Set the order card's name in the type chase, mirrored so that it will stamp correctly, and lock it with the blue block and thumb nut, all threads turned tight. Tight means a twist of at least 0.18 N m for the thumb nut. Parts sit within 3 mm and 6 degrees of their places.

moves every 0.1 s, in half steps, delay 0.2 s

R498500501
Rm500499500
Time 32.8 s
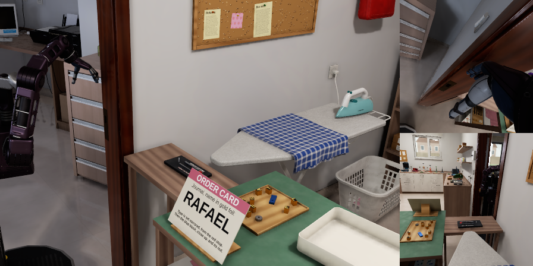C524 R377655738500600500592500540081t513490603i518589604m503590605r489590602l476588586e345631664

Ri498500500m500484499r500491501l500498501
Ri496500500m500463488r500464495l502480506
Ri496500500m501453468r502447473l505455497
R501500502i497500500m502465463r502458456l506449473
Rm501485474l503469461
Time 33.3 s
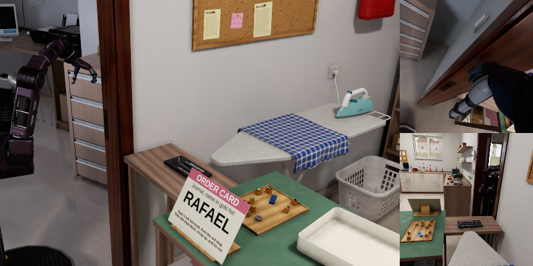C524 R377655738500600500592500540068t513490603i514589604m504551592r489552595l478564591e345631664

Rl501490471
Rm500499495l500500487
Rm500500496r500500496l501500495
R498496501
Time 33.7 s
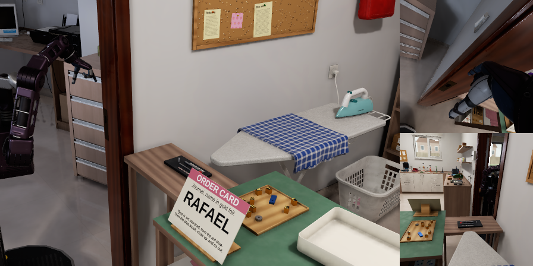C524 R377654738500600500592500540061t513489603i513589604m505536566r491533559l482532553e345631664

R498488501e500488500
R499476503e500474500
R499462503e500460500
R499452503e501456502
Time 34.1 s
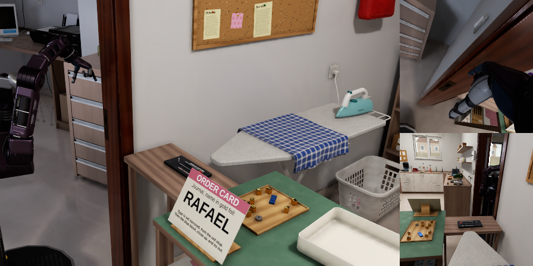C524 R377652738500600500592500540061t513489603i513589604m505537563r491534556l482532550e345629664

R498442501e495454504
R498444501e497454503
R498452501e498454501
R501456502e500454500
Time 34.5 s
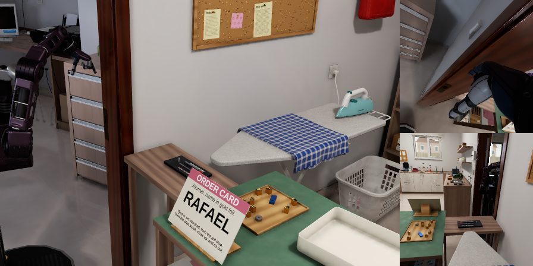C524 R377642738500600500592500540061t513489603i513589604m505537563r491533556l482532550e345620665

R501456502e500454500
R499452503e500452500
R498454501e500452500
R498454501e500454500
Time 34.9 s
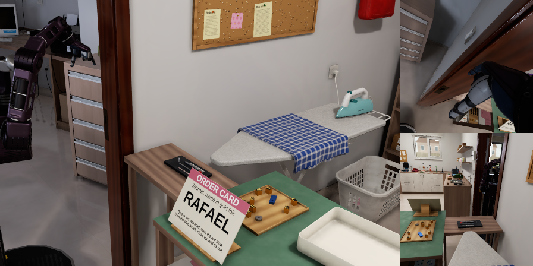C524 R377633738500600500592500540061t513489603i513589604m505537563r491533556l482532550e345611665

R500454500e500456500
R501456502e500456500
R499458503e502456499
R499458503e502456499
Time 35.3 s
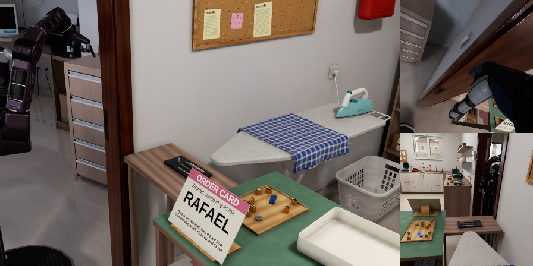C524 R377623738500600500592500540061t513489603i513589604m505537563r491533556l482532550e345602665

R498456501e502456499
R498454501e500454500
R498460501e501454497
R499470503e502456495
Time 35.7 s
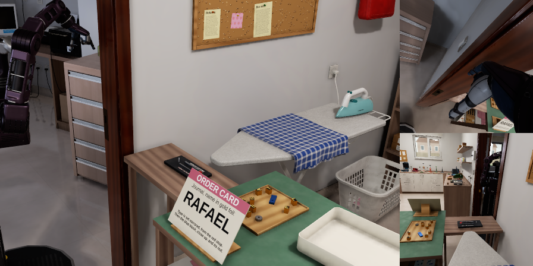C524 R377615738500600500592500540061t513489603i513589604m505537563r491533556l482532550e345593665

R499482503e501470497
hold
hold
hold
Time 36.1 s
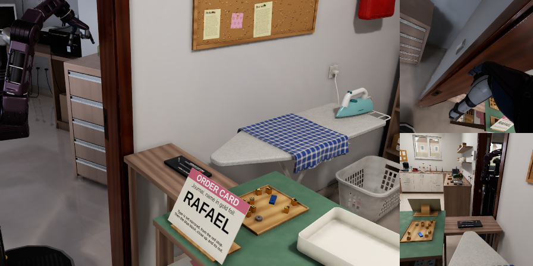C524 R377611738500600500592500540061t513489603i513589604m505537563r491533556l482532550e345587664

R502508493504508505500t500512501i500489501
R504520482510518509500
R505532468518532515500t500514501i500486501
R506542457525542516500t500512500i500487500e514498439
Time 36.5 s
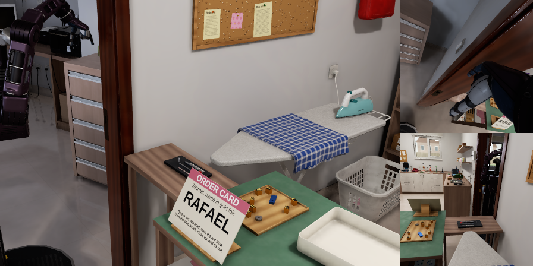C524 R378613737497600503594502535047t513499605i513579605m505537563r491533556l482532550e345587662

R507552450528550519500t500512500i500487500e527504430
R510558445530554523500t500512500i500490500e533508428
R513562444529556528500t500510499i500491499m500500499r500500499l500500499e530510431
R511564445526556531500t500501500i500497500m501500500l500501500e531514433
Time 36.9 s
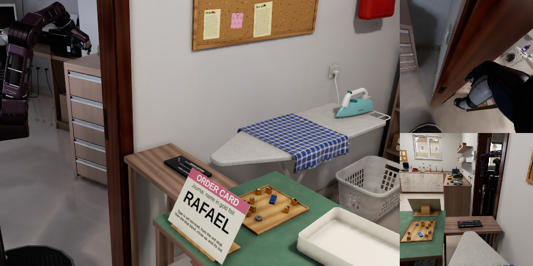C524 R379622728488596524599511506025t513513605i513565605m505537563r491533556l482532550e349587649

R511568443523556534500t500500499i500497500e544524435
R513570442521556535500t501514497i502484496m500500499r500501498l500500499e555532435
R515570441520556535500t500501500i500499500m499500500r500501500l500499500e559540435
R515572441518556536500i499505501r500500501e556544439
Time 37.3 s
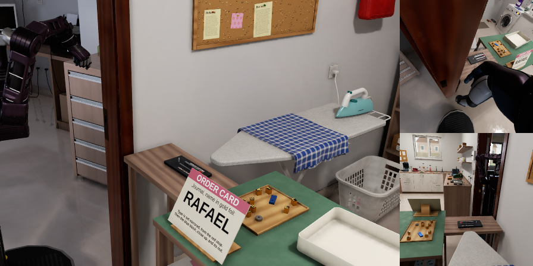C524 R381635717481587546590534473015t513519604i513556605m506536562r491534555l482533550e357591636

R515572441515556539500m500500501l500500501e556550439
R517572442513556540500e551552441
R519574442511554541500e551560441
R519574442509554541500e540562440
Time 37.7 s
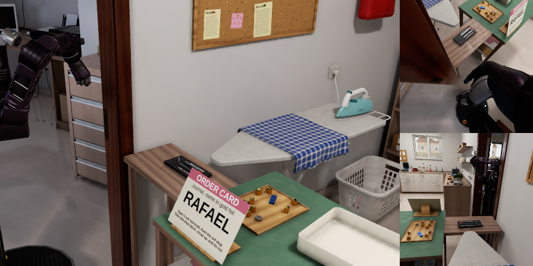C524 R385649706481576563563558448019t513517604i513561606m505536562r491534556l482533550e368601624

R519574442507554542500e538568441
R520574444505556541500e534572443
R522574445505556541500e527572445
R523572447502556540500e520574446
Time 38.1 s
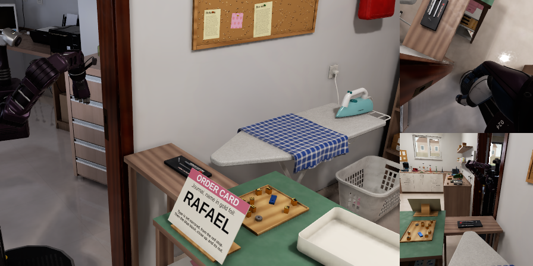C524 R389663694486567573522574436019t513517604i513561606m505536563r491534556l482533550e376614612

R524566449502556540500e515578448
R524564450502556540500e508574452
R526560454504556539500e502574454
R525556457503556537500e496572455
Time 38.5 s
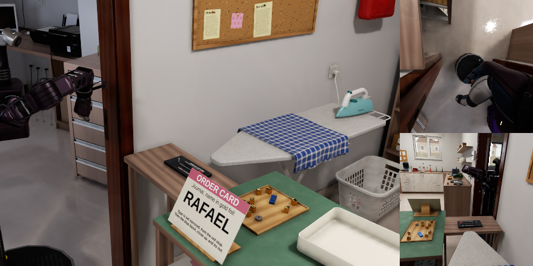C524 R394677684498563578476575439019t513517604i513561606m505536563r491534556l482533550e379629602

R525554459503556537500e494574460
R523550459503556537500e488572462
R525546463505558537500e482568462
R524542466507558536500e479566467
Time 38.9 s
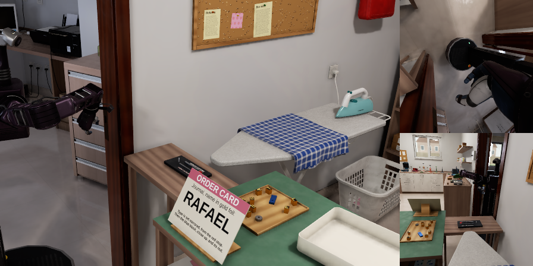C524 R400688675511562578437565458019t513517604i513561606m505536563r491534556l482533550e378643594

R524538468509558535500e476562470
R523534470511558534500e469556469
R524530472512558534500e468548471
R522528473514558533500
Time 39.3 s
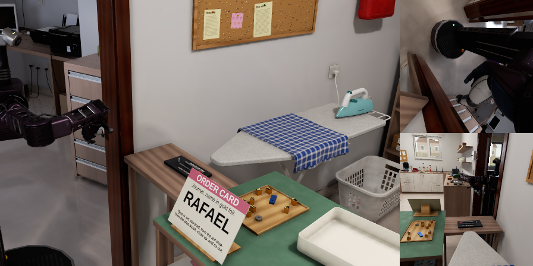C524 R405696668527562574412548492019t513517604i513561606m505536563r491534556l482533550e373655588

R522524473516558532500
R521522475518558532500
R521520475520558531500
R519518476522558530500
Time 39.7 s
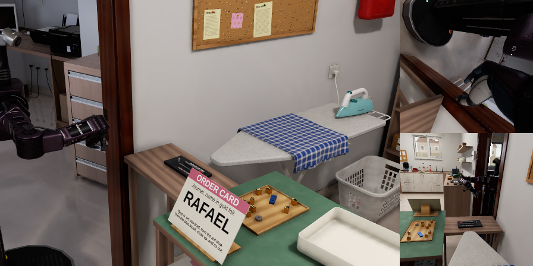C524 R410701662541562567409525532019t513517604i513561606m505536563r491534556l482533550e366662583

R519514476523556528500
R519512476525558527500
R517510477525558527500
R517508477527558526500
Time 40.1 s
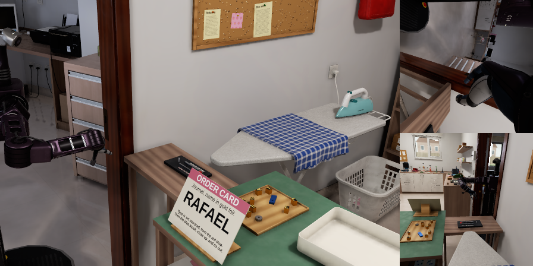C524 R415704657553562558425501567019t513517604i513561606m505536563r491534556l482533550e357668580

R514506475528558524500
R514504475528558524500
R514502474527558522500
R513500472527560522500
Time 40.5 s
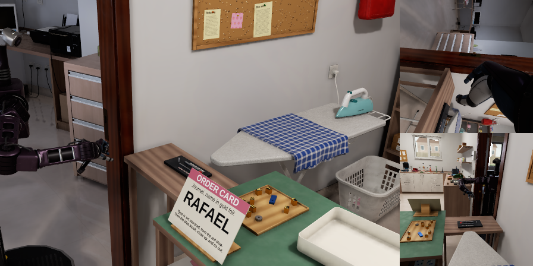C524 R418705651563562547459475588019t513517604i513561606m505536563r491534556l482533550e347672577

R512500470525560521500
R512500468523562521500
R512498464520562520500
R511498460518562519500
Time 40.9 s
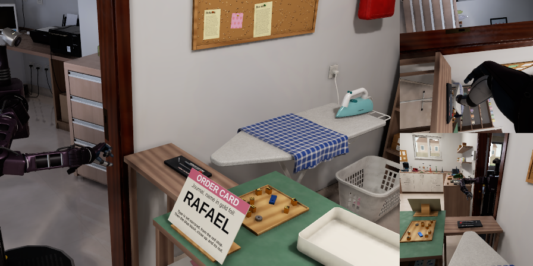C524 R421706645569566530502457590019t513517604i513561606m505536563r491534556l482533550e338672575

R510498458510562520500
R507500457503560520500
R507502461497552520500
R506502464494542519500
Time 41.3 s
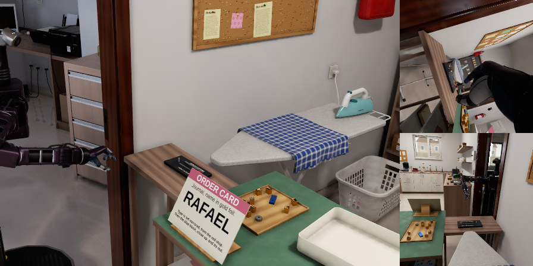C524 R423706635567574507543453577019t513517604i513561606m505536563r491534556l482533550e337658574

R503504473492530518500
R501504478492522514500
R500502489495512508500
R501500497
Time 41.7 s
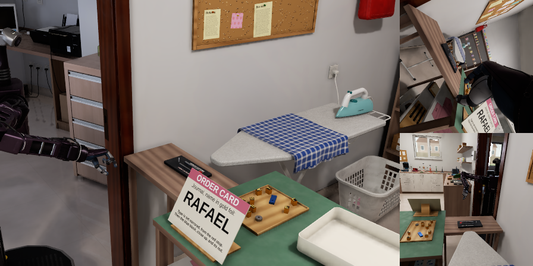C524 R424707629557581490565462566019t513517604i513561606m505536563r491534556l482533550e341649576

hold
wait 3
R500498504
hold
hold
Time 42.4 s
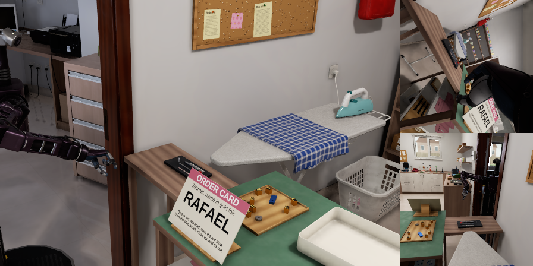C524 R424707628556582488567464565019t513517604i513561606m505536563r491534556l482533550e342648576

hold
B500498502
B501494507
B502487515
B503480523
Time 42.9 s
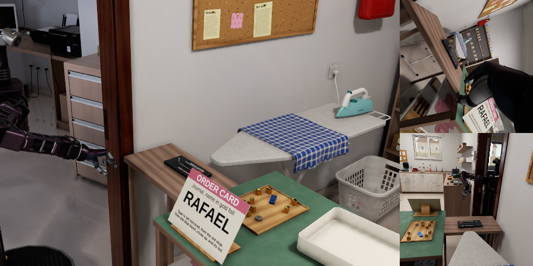C524 R424707629556582488566464565019t513517604i513561606m505536563r491534556l482533550e343648576

B504472531
B506466538
B507460546
B508455552
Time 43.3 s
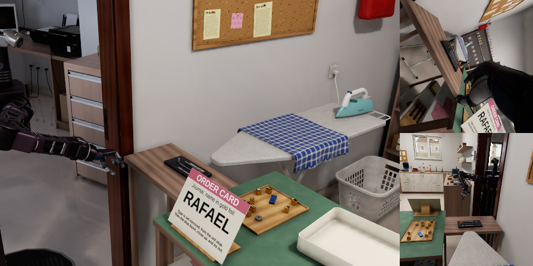C524 R434707630557582493561464571019t513517604i513561606m505536563r491534556l482533550e357648571

B509449558
B510445562
B511442567
B512440569
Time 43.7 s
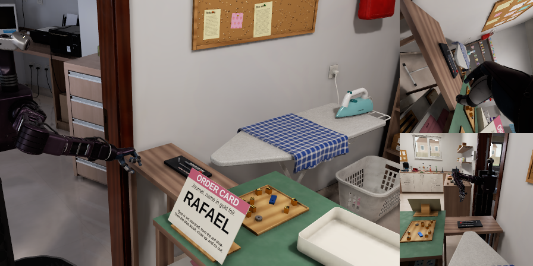C524 R452707636557582502549464579019t513517604i513561606m505536563r491534556l482533550e386648565

B512438572
B513436574
B513436573
B512436572
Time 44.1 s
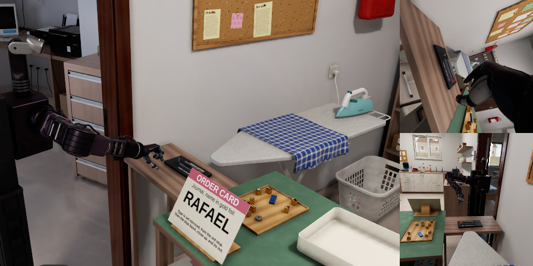C524 R474707648556582514531464588019t513517604i513561606m505536563r491534556l482533550e424648565

B512439571
B512440569
B511444565
B510447561
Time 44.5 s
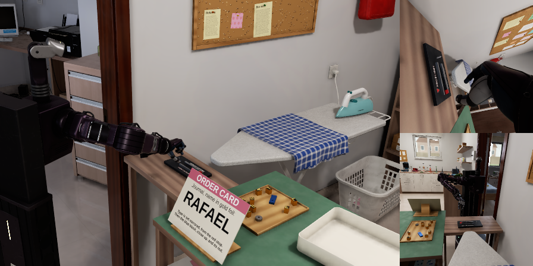C524 R493707664552582525513464592019t513517604i513561606m505536563r491534556l482533550e460648573

B509451556
B507456550
B506462543
B505468537
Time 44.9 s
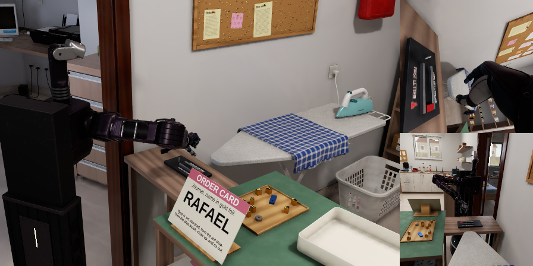C524 R506707680547582533498464593019t513517604i513561606m505536563r491534556l482533550e488648584

B504474530
B503481522
B502489513
hold
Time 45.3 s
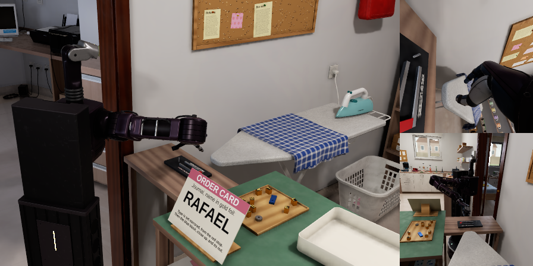C524 R511707689544582537489464593019t513517604i513561606m505536563r491534556l482533550e502648592

hold
hold
hold
hold
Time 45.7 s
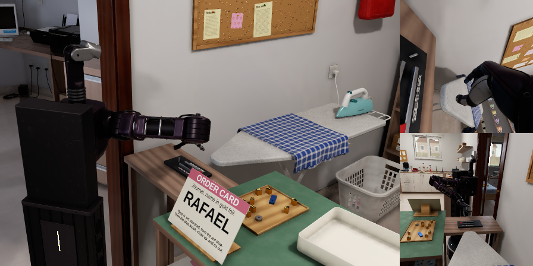C524 R511707690543582537488464593019t513517604i513561606m505536563r491534556l482533550e504648593

hold
hold
R498496501
R505482492498500501500
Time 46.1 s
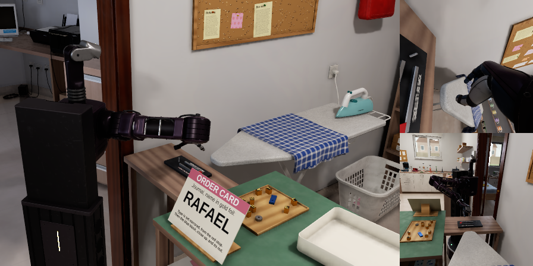C524 R511707690543582537488464593019t513517604i513561606m505536563r491534556l482533550e504648593

R514466480496502501500
R531456457494502502500
R546458434491504503500
R562466413487504505500
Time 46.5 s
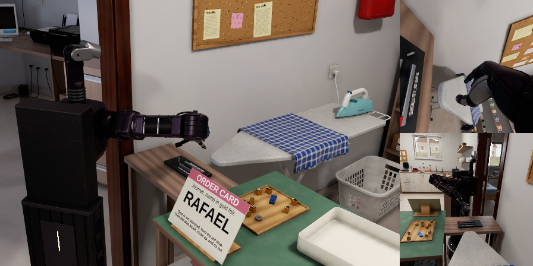C524 R515702686543583535490466593019t513517604i513561606m505536563r491534556l482533550e500642589

R570474402485506506500
R574484396484506508500
R574490396483506511500
R575498398483506511500
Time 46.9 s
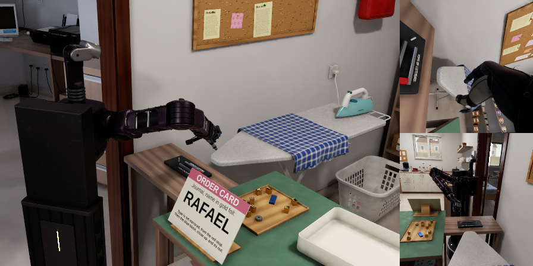C524 R528697667541588526494474596019t513517604i513561606m505536563r491534556l482533550e489629582

R575504398481506511500
R574514400481506511500
R574520400481506511500
R570528406483506513500
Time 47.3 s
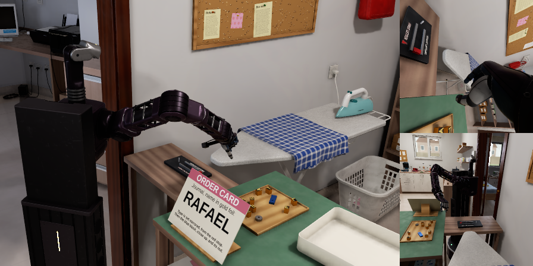C524 R543697646534593514499486599019t513517604i513561606m505536563r491534556l482533550e486623584

R564536412483506513500
R553544429485504510500
R540550447488502507500
R524550468491502505500
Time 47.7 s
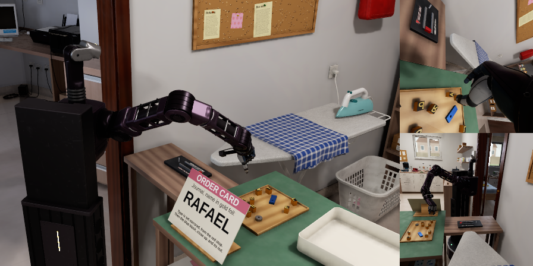C524 R556704628527596503503496600019t513517604i513561606m505536563r491534556l482533550e492627588

R513542484
R502526495
hold
hold
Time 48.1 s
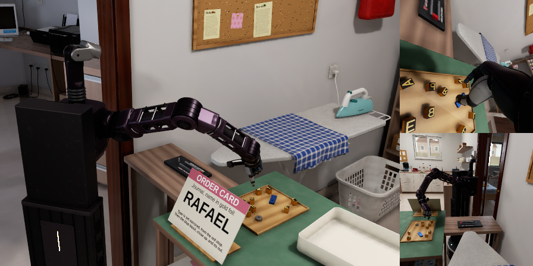C524 R559713623524597500504500600019t513517604i513561606m505536563r491534556l482533550e496633589

hold
hold
R501516504
R502534506
R502554506
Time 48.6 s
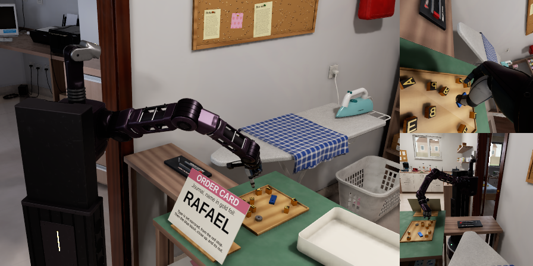C524 R559713623524597499504500600019t513517604i513561606m505536563r491534556l482533550e496633589

R504558505497500499500
R501554504
R500542504
R497524503
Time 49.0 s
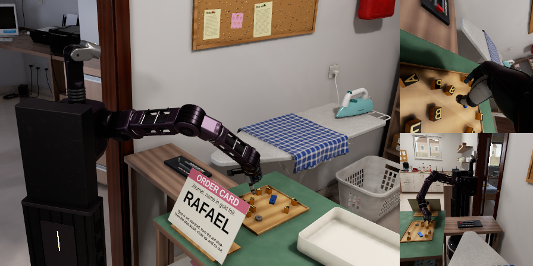C524 R560723623524597499504500600019t513517604i513561606m505536563r491534556l482533550e500640590

hold
hold
hold
hold
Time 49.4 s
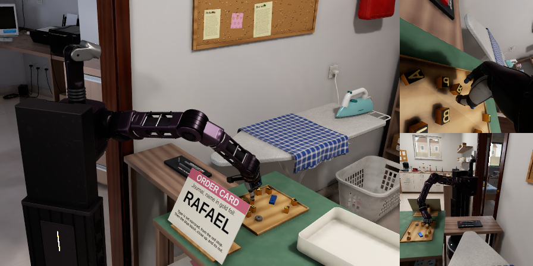C524 R560728623525597498504501600019t513517604i513561606m505536563r491534556l482533550e501643590

R498506501502498499500e502516495
R498514501e502522493
R498518501
R498514501t500505500i500494500
R498510501
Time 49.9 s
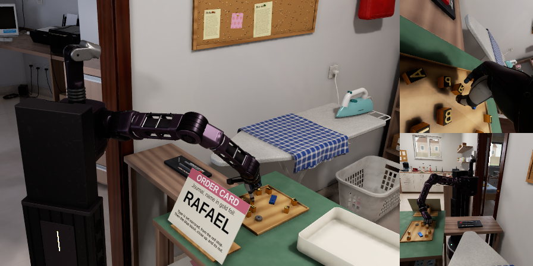C524 R560730623525597500503500600019t513517604i513561606m505536563r491534556l482533550e501645589

R499506503t500505500i500494500
Rt500504500i500494500
Rt500504500i501494500
Ri500498499
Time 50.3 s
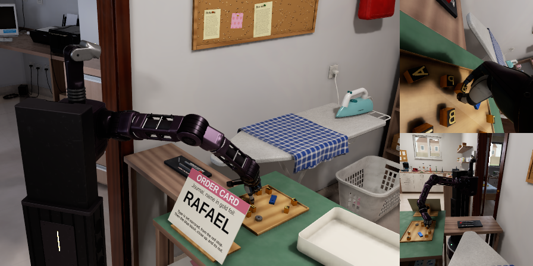C524 R560732623525597500503500600011t513522604i513555606m505536563r491534556l482533550e501646589

Rt500504499i501494498m500500499r500500499
Rt501509497i502489496m500500498r500500498l501500498
Rt501513496i502485495m500500497r500500497
Rm500500497
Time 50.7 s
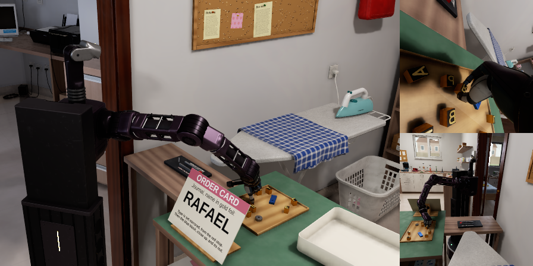C524 R560732623525597499503500600009t513523604i513553605m505537562r491534555l482533550e501646589

R496488501i502487496m500500497r500500498l501500498
R497468503t501513496m500500497r500500498
R494442507500494500500r500500498l501500498
R486420514501484502500m500500497r500500498l500500498
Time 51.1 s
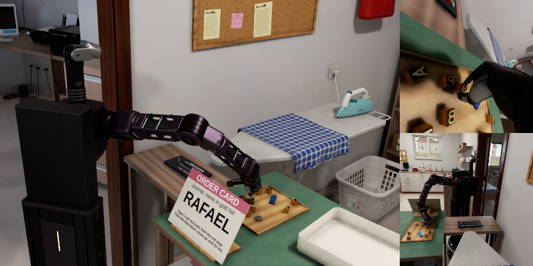C524 R560729623525597499503500600008t513523604i513552605m505537558r492534552l483533547e500645589

R471416526501468502500
R456428542500450500500m500500498r500500498l500500498
R447448552500438500500m500500498r500500498
R445466554500434500500
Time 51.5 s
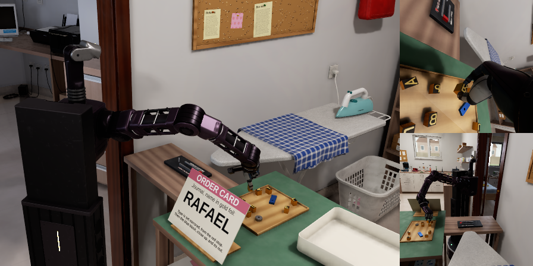C524 R555715628524597504483500599008t513524604i514552605m505537555r492533550l482533545e498635589

R445476554501434502500
R444482555501432502500t502513497m500501499r500501499l500501499
R444486555501432502500
R444490555500432500500
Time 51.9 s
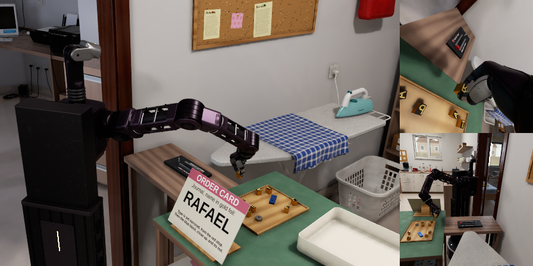C524 R545709638520597514442500582008t513524604i514552605m505537553r492534549l482533544e499633592

R444492555500434500500
R446496556498434501500r500501499l500501499
R446498556498434501500
R446502556500434500500
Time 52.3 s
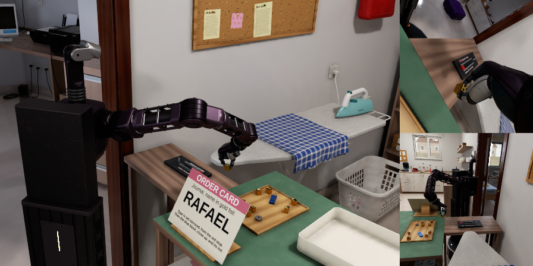C524 R534707649512597521412500547009t513524604i514552605m505538553r492534548l482534543e502635598

R444502555500434500500e526526542
R445506554501434502500r499501499e523518551
R446510556500434500500e522502571
R446514556500436500500e517486586
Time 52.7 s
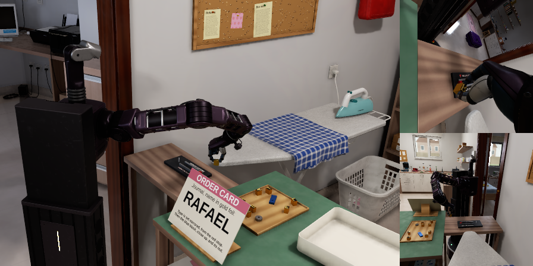C524 R523708660501597524400500504009t513524604i514552605m505538553r492535547l482535542e506639606

R445518554500438500500e511482594
R449522553501440502500e507488593
R452528548501444502500e505498588
R458534541500450500500e501500583
